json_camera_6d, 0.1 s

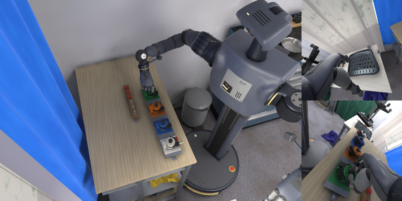R -6 -64 1429, 1 56 83, 29 79 -54, 8, tips 17 30 106, 18 63 108, 6 44 64, -10 42 57, -22 41 52. L 406 303 763, 0 57 82, 75 -54 38, 96, tips 15 12 123, 21 -106 124, 4 -106 125, -13 -107 122, -28 -104 102. Base. Camera 1199, 0 -57 -82
{"right": {"position": [-0.006, -0.064, 1.429], "rotation": [0.956, -0.245, 0.158, 0.292, 0.789, -0.541], "gripper": 0.008, "thumb": [0.017, 0.030, 0.106], "index": [0.018, 0.063, 0.108], "middle": [0.006, 0.044, 0.064], "ring": [-0.010, 0.042, 0.057], "little": [-0.022, 0.041, 0.052]}, "left": {"position": [0.406, 0.303, 0.763], "rotation": [-0.660, -0.615, 0.431, 0.751, -0.542, 0.377], "gripper": 0.096, "thumb": [0.015, 0.012, 0.123], "index": [0.021, -0.106, 0.124], "middle": [0.004, -0.106, 0.125], "ring": [-0.013, -0.107, 0.122], "little": [-0.028, -0.104, 0.102]}, "base": [0.000, 0.000, 0.000]}

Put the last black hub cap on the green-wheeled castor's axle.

{"right": {"position": [-0.005, -0.064, 1.429], "rotation": [0.956, -0.245, 0.158, 0.292, 0.788, -0.541], "gripper": 0.011, "thumb": [0.017, 0.028, 0.106], "index": [0.018, 0.065, 0.108], "middle": [0.006, 0.045, 0.064], "ring": [-0.011, 0.042, 0.057], "little": [-0.021, 0.040, 0.052]}, "left": {"position": [0.406, 0.303, 0.763], "rotation": [-0.660, -0.615, 0.431, 0.751, -0.542, 0.378], "gripper": 0.096, "thumb": [0.015, 0.012, 0.123], "index": [0.021, -0.106, 0.124], "middle": [0.004, -0.106, 0.125], "ring": [-0.013, -0.107, 0.122], "little": [-0.028, -0.104, 0.102]}, "base": [0.000, 0.000, 0.000]}
